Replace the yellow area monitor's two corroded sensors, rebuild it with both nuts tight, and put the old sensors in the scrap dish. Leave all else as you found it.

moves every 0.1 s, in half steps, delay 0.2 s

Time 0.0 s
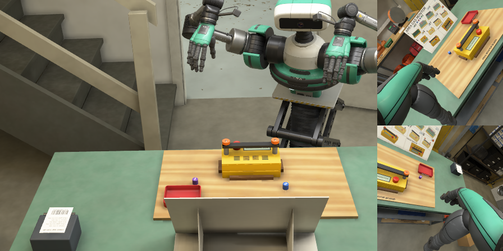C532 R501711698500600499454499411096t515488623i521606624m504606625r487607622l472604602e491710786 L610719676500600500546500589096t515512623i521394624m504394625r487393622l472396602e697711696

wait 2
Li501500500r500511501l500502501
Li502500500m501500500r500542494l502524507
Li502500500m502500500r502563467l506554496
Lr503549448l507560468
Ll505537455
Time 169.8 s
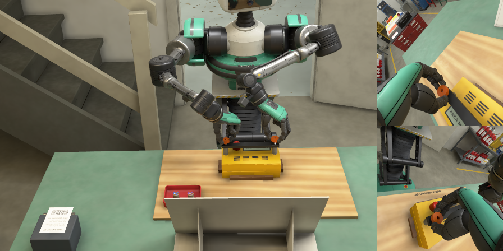C532 R513755635499600501575500566018t515528624i524561626m507562625r490543556l478541551e461713689 L556755633500600499407500537018t515469624i524435625m507436625r490457556l478458551e605689684

hold
hold
R497500500500550500500t503525492i498485495m499490496e443498525 L503498497500550500500t502479493i498511497m499511496
R496500499500600500500t503529489i497483494m499488495 L506498494501600499500t502475491i498513496m499513495
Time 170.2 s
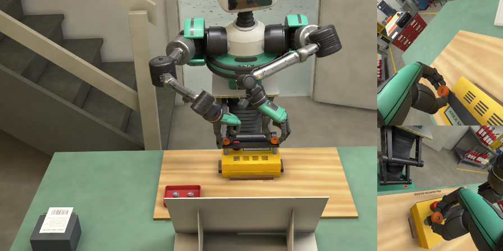C532 R513755635500600501575500566018t515528624i524561626m507562625r490543556l478541551e462713689 L556755633500600499407500537019t515469624i524435625m507436625r490457556l478458551e605689684

R496498499499620499500t503529489e388494565 L504498496501618499500t504473490e599490532
R496498499500618497500m499487494 L503498494500618500500
R497498497501610496500i497482493e427472560 L503498494497612500500t503472489e600510539
R497498497500602497500 L503498494497602500500
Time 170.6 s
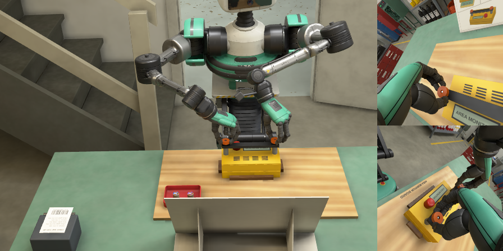C532 R513756635499600500600501503018t514530624i524562626m506563625r490543556l478541551e441711700 L557755633500600501452499587018t515470624i524437624m506438625r490457556l478458551e623688689

R497498500501596499500e468450539 L503498494499596499500
R497498500501592499500 L503498494500592500500
R499498501501590499500 L501498496499590501500
R500498500500588500500e514458497 L501498496499590501500e531530514
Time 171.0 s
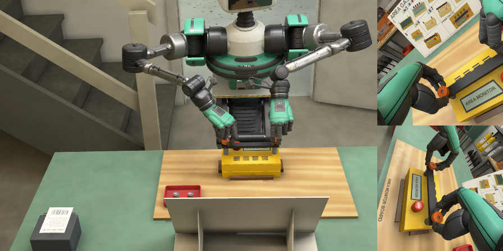C532 R513756635500600501575501434017t514530624i526561626m506562625r490543556l478541551e434702708 L557756633501600501525499597018t516470624i524437624m506438625r490457556l478458551e638692696

R500500500501586501500 L501498496500588503500
R499500501501586501500t506528489e540464475 L500498497500588503500e509560489
R499500501501590501500 L500498497500590503500
R500502500503596500500 L501498499500594503500
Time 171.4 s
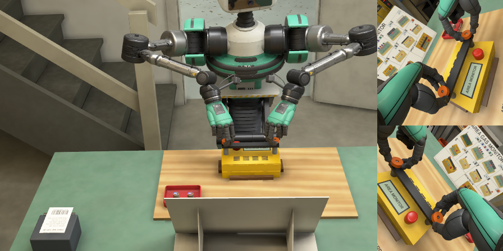C532 R513756635501600501520500402017t514530624i526561626m506562625r490543556l478541551e439694706 L557755633501600501578499562018t517470624i524436625m506438625r490457556l478458551e643701696

R500502500503602500500e578478454 L500498500500604500500
R501502501504612501500 L500500500500614500500t500473490i498513496
R501504501504620501500e602496450 L499500501501620501500
R501504501504622501500 L499500501501620501500
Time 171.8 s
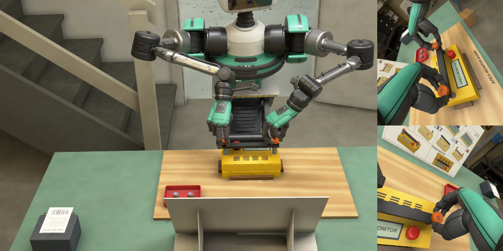C532 R513756635501600500450501413017t515529624i526561626m506562625r490543556l478541551e454690696 L557755632501600499600499494018t517469624i524435625m506437625r490457556l478458551e633710688

R501502504503594503500 L497500503501594501500
R501502504501546501500 L500500503501546501500
L500498503
R503502503501502501500
